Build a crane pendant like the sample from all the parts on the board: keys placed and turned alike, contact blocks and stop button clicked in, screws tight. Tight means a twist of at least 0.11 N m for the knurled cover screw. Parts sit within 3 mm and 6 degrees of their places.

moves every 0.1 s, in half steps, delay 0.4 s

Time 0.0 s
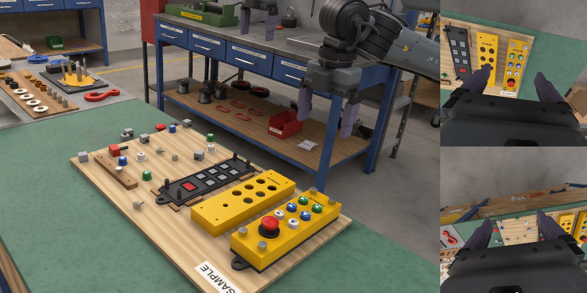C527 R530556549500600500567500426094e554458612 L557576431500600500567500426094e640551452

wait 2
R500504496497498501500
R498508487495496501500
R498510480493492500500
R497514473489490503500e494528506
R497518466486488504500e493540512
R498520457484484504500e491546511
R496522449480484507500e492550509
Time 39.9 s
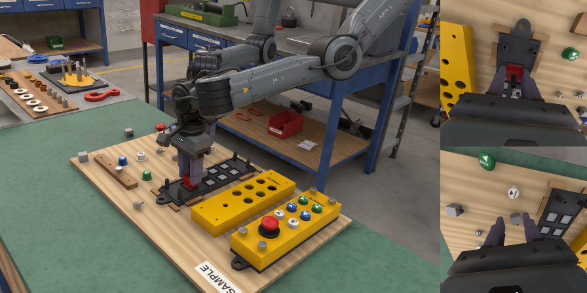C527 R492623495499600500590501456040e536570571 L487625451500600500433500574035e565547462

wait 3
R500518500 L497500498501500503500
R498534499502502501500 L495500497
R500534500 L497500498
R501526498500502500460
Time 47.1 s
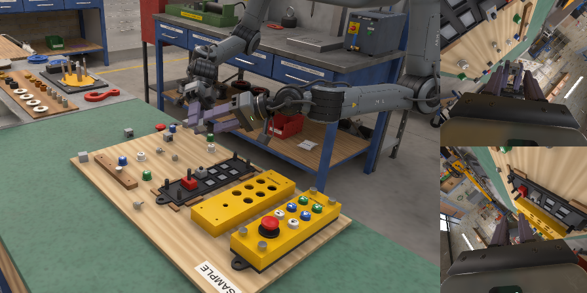C527 R489603477497543410550579536023e526570607 L496598477413543523451421463044e630572483

hold
hold
R500500500500500500515
hold
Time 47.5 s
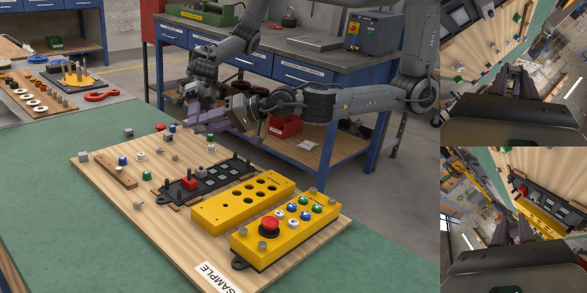C527 R489603477497543410550579536023e526570607 L493599478412543523452421463024e627573483

hold
hold
R500498504 L503498499
R501488526 L516492496
R498482550503502502500 L528492491498498496500
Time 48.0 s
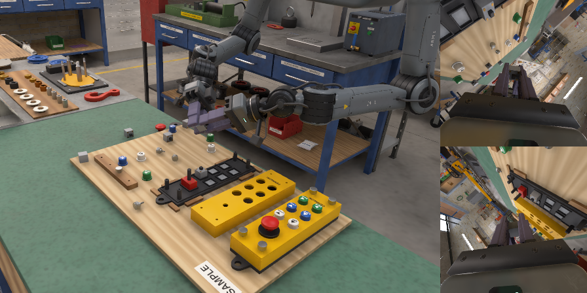C527 R489603477497543410550579536025e526570607 L493599478413543523452421463023e627573483

R478502561524514510500 L531510491493490477500
R454528561546526520503 L525528489487480460500
R441536560556534526500 L522536483482472448500
R438538566560538528500 L527540481480468444500
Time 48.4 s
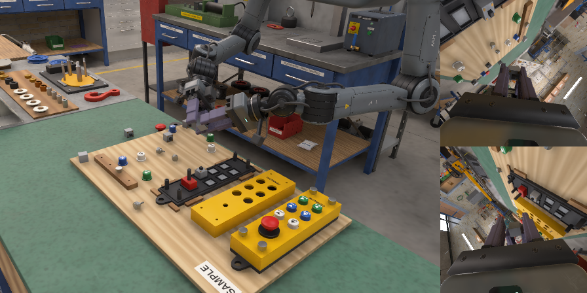C527 R489601480497543410550579536038e526569609 L494598477412543523452421463023e628573483

R441538568558538527500 L531538483480468444500
R447538566554536523500 L532538484480466444500
R454534559546528501500 L532534484491470448500
R463528550537520477500 L531532486507476453500
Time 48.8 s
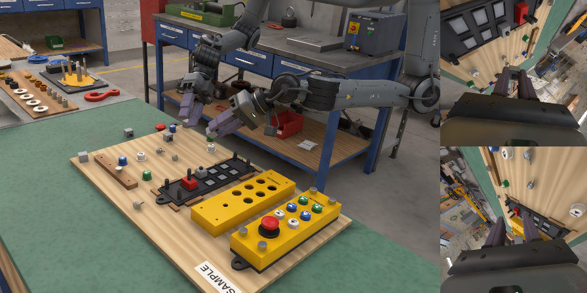C527 R480605494475565429547573550040e526568616 L501603475425566507437433462023e629573485

R476528549531514463500 L529530498518480455500
R478530550530512453500 L528530500523480458500
R478528545530512446500 L523526497523482460500
R486528536525510450500 L519528500519486467500
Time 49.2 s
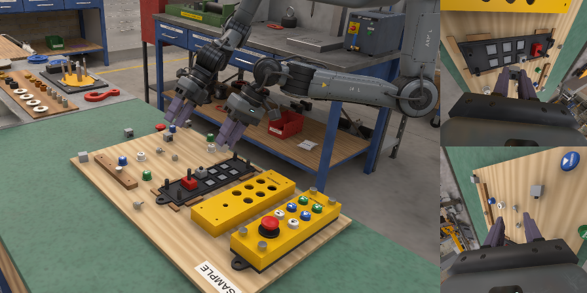C527 R468613508453582467553556564041e518566613 L508611471459590483424456452023e620572475

R493528524518506466500 L510534503511492481500
R497524512510504483500 L505532503
R500512504 L502520501
hold
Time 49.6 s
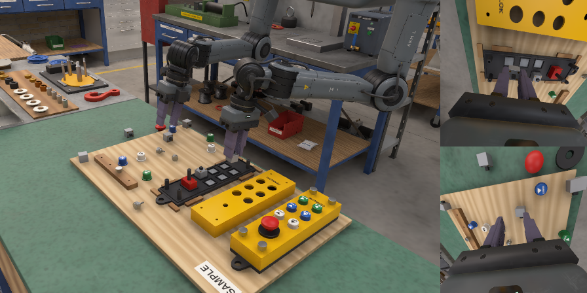C527 R463620518483598492573518566041e534573588 L514618470492600495424491436023e607573488

hold
L500500500
hold
hold
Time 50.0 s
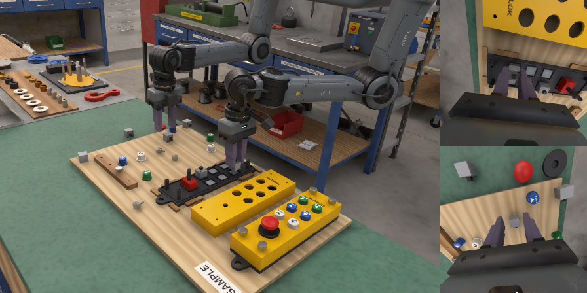C527 R463624522500600500576500565041e532571579 L515624471501600500426501433023e603572490

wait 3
R500520500 L498500499502500501500
R501538498 L498502499
R502540501498500499500 L500504500
R500530500498500499460 L500506500
R500516500 L500510500
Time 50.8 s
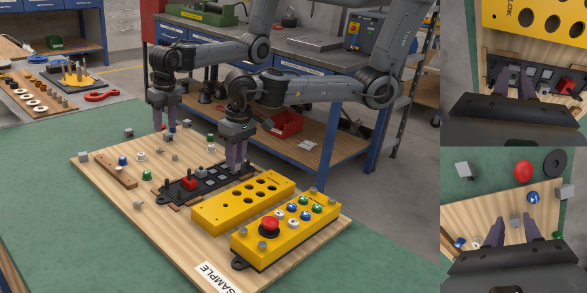C527 R462624522499600500576500565041e532571579 L515624471500600500426500433023e604572490

L500510500
R500500500 L500512500
L500512500
L500516500
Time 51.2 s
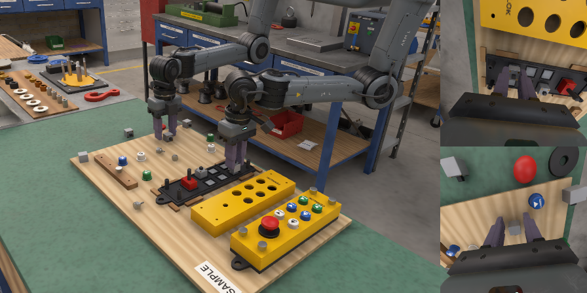C527 R463632522500600500576500565041e531571580 L515625471500600501426500433023e603572490

L500520500
hold
R500498500
R499478502
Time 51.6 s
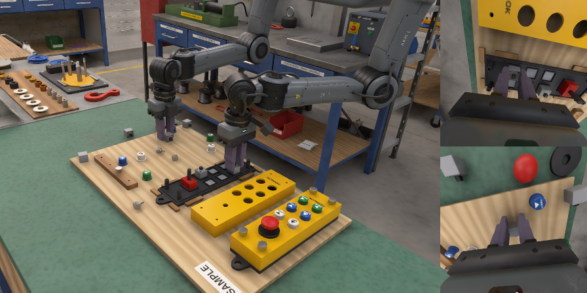C527 R463633522500600500576500565023e531571580 L515626471500600501426501433023e603572490

R499458502
R499454502 L500510500
R500462500 L500502500
R500478500 L500498500
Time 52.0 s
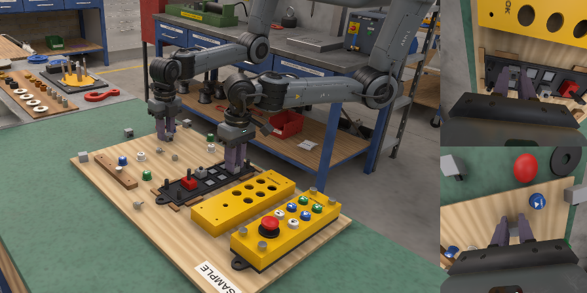C527 R463632522500600500576500565023e531571580 L515627471500600501426501433023e603572490

L500496500502500501500
hold
hold
hold
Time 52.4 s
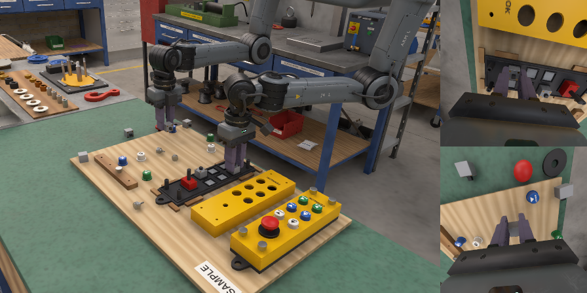C527 R463623522500600499576500565023e532571579 L515627471500600500426500433023e603572490

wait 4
R507494483488498512500 L500500500
R514484464473494526500 L500502500500500500510
R525476450461488538500 L502502501500500500507
R531468435450484542500e559508581
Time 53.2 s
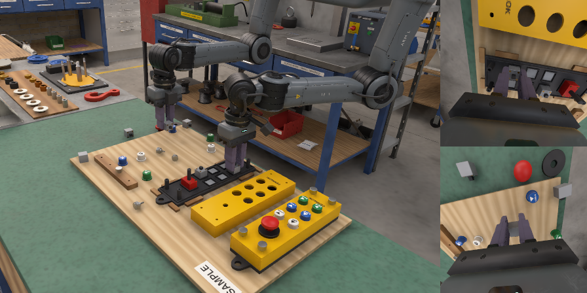C527 R463623522500600500576500565023e532571578 L515626471500600501426501433023e603572490

R546460423441480530500
R554454416439476513500
R557454415439474501500e577492441
R558454418439472494500e518496473
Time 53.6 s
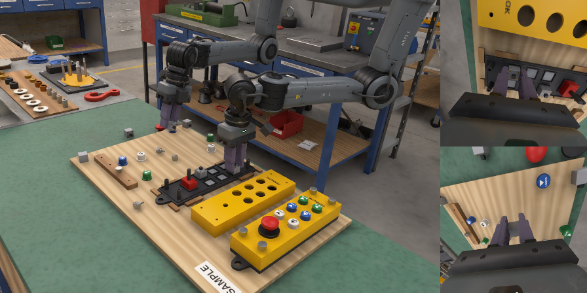C527 R467618511476593471566537565023e542573591 L515627471500600501426500433033e603572490

R559454423439472489500e488500493
R558458425441472490500e489500487 L499500502499500502514
R541476434459482494500 L501484498
R517500452483492497500e485500491 L501464498501500503500
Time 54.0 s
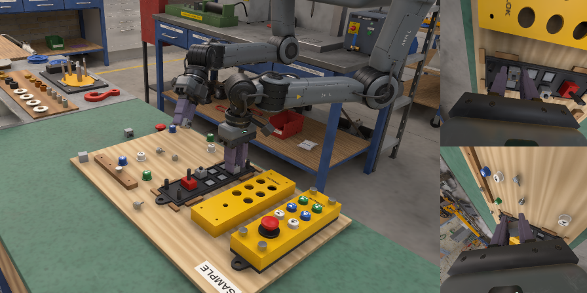C527 R478609494480572433554565554023e557573585 L515627470500600501426501433030e603572490

R499508474e483502501 L492460498496506523500
L485468498487512550500
R504502500500500500500 L485468498481516568500
R504502500 L482460499479518578500e626496500
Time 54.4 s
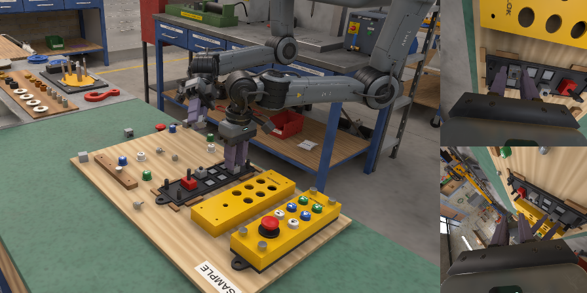C527 R489602479496544410551578536023e555572582 L515624471499600500426499433038e604572490

L480448502486524575500e603490526
L483436506495530567500e567490540
L484426511506538561500e544492484
L488420516514546555500e526494432
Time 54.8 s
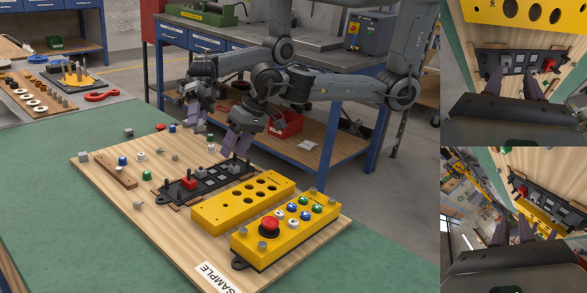C527 R489603477496544410550579536023e553573582 L512616470460591492427463442044e619574492

L485438514515540541500
L471464518512528530500
L460492521508516518500
L460512513
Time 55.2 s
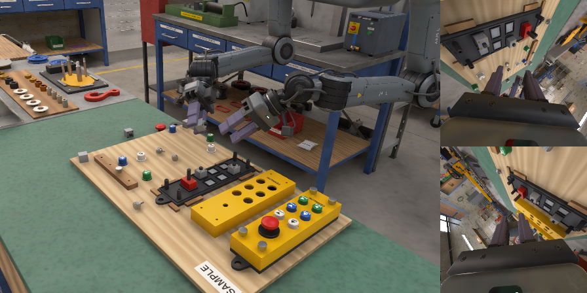C527 R488603478496544410550579536023e553573582 L508601472421561506442429459044e636572493

L473512507
hold
L500502500
hold
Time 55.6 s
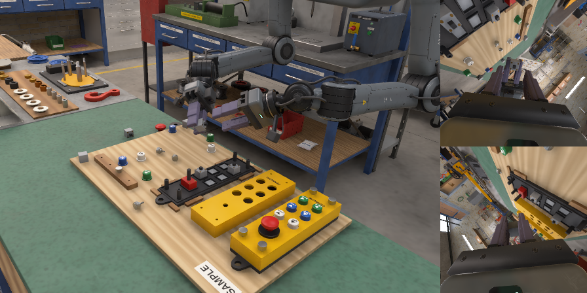C527 R488603477496544410550579536023e553573582 L502595476414544525450421464044e633572484

hold
hold
hold
L485506503499498502500
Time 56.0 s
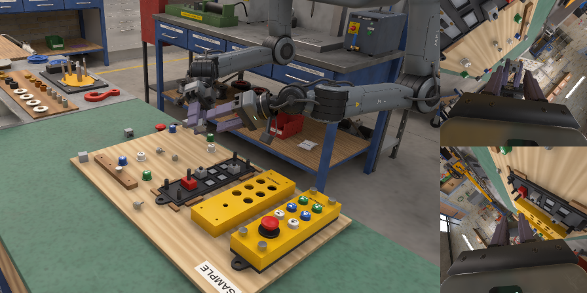C527 R488603477496544410550579536023e553573582 L499596476414543525450422464044e630572484

L471512506
L469514509499500502500
L475510506499500502460
L488506505498500499460
L496502502500500500460
L500500500500500500500
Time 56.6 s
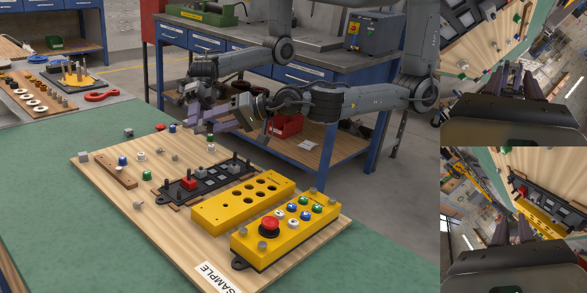C527 R488603477496544410550579536023e553573582 L496598477413543524451421463044e628573485

L501502498500500500460
L500500500
hold
hold
